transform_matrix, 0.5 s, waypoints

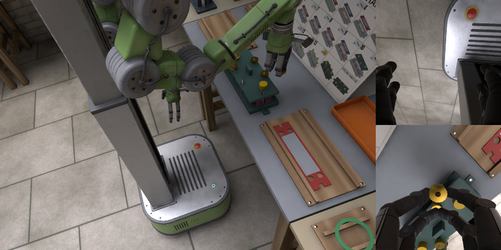R 420 -129 919, -1 -1 -100, -74 -67 1, 20, tips 19 -18 146, 18 18 146, -18 5 145, -18 -5 145. L 66 215 525, -25 12 -96, -2 -99 -12, 126, tips 18 74 147, 18 -74 147, -18 -74 147, -18 74 147. Base. Camera 21 -769 1601, 7 62 -78, 94 -30 -15
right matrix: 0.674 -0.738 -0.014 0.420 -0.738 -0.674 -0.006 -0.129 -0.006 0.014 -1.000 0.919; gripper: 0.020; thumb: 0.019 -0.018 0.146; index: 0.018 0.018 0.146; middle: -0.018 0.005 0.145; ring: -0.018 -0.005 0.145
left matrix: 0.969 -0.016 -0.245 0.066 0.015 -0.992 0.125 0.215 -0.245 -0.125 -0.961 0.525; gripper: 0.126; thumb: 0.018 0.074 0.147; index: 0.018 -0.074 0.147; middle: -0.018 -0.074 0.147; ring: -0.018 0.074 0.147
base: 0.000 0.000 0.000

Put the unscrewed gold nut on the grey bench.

right matrix: 0.009 -1.000 -0.006 0.491 -1.000 -0.009 -0.008 -0.143 0.008 0.006 -1.000 0.885; gripper: 0.005; thumb: 0.019 0.008 0.133; index: 0.018 -0.018 0.126; middle: -0.018 -0.027 0.122; ring: -0.018 0.027 0.122
left matrix: 0.969 -0.016 -0.245 0.067 0.015 -0.992 0.124 0.215 -0.245 -0.124 -0.962 0.525
